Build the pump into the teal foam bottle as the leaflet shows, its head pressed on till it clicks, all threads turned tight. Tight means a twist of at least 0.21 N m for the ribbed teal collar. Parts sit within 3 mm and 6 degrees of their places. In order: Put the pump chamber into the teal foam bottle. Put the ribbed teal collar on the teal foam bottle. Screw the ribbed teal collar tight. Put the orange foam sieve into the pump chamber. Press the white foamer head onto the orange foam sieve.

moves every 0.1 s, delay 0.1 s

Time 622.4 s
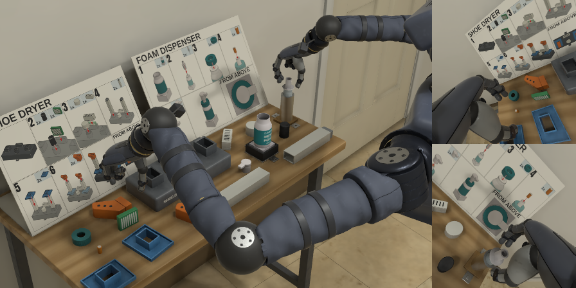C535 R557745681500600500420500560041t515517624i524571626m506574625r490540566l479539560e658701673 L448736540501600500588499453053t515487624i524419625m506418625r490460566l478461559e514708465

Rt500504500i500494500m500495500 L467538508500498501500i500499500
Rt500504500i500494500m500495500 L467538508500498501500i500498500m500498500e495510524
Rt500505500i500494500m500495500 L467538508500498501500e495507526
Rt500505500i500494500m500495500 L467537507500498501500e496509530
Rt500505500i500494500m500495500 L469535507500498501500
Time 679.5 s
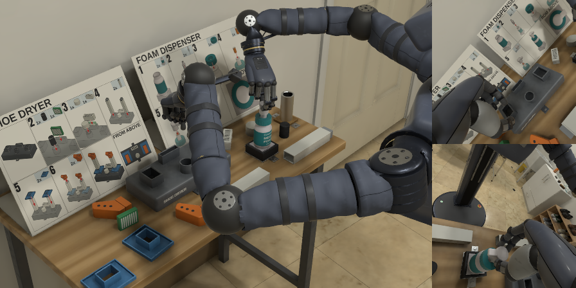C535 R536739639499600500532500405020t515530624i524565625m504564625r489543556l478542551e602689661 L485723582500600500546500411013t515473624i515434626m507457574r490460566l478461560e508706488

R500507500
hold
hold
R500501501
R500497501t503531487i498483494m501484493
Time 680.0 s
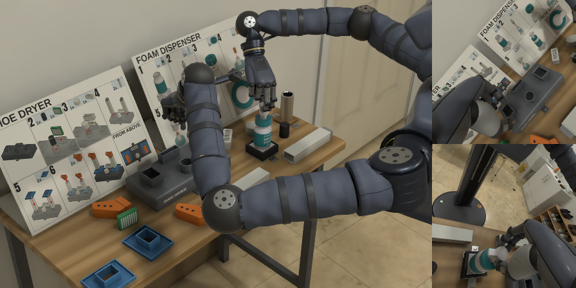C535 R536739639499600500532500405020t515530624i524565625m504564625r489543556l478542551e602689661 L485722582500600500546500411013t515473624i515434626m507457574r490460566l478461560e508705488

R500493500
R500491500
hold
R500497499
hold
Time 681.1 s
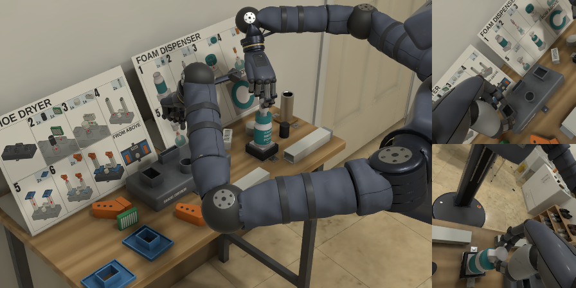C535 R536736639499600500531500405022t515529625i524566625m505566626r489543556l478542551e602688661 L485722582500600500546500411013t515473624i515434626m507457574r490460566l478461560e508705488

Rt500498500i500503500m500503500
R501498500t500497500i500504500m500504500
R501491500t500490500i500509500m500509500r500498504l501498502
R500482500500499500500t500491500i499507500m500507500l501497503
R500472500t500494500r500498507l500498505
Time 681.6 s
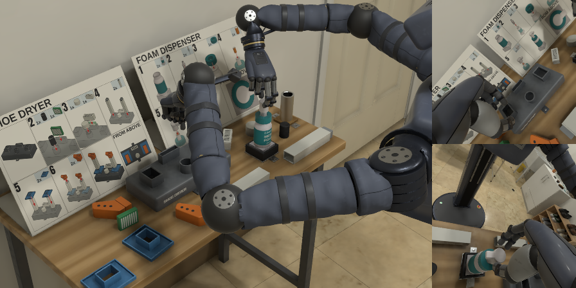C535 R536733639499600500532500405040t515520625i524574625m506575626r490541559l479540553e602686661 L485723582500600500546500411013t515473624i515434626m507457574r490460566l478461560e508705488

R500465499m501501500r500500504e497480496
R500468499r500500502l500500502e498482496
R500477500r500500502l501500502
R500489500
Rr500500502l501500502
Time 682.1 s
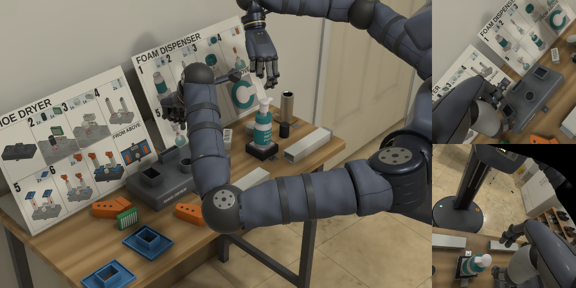C535 R536719639499600500532500405043t515518625i524575625m506576626r490541564l479539558e602679659 L485722582500600500546500411013t515473624i515434626m507457574r490460566l478461560e508705488

Rr500500502l500500502
R501500500
Rr500499501
hold
hold
hold
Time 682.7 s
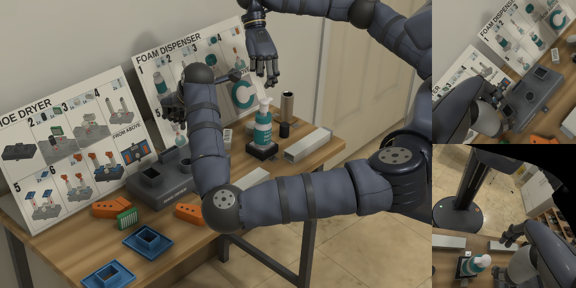C535 R536719639499600500532500405043t515518625i524575625m506576626r490540566l478539559e602679659 L485722582500600500546500411013t515473624i515434626m507457574r490460566l478461560e508705488

hold
hold
hold
hold
hold
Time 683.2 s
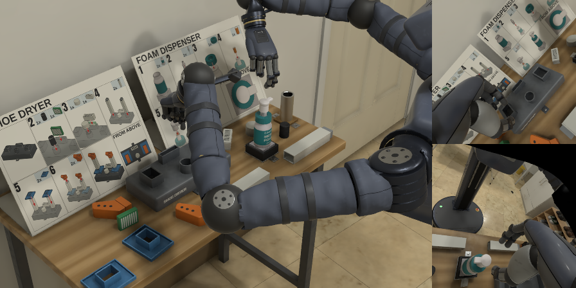C535 R536719639499600500532500405043t515518625i524575625m506576626r490540566l478539559e602679659 L485722582500600500546500411013t515473624i515434626m507457574r490460566l478461560e508705488

done
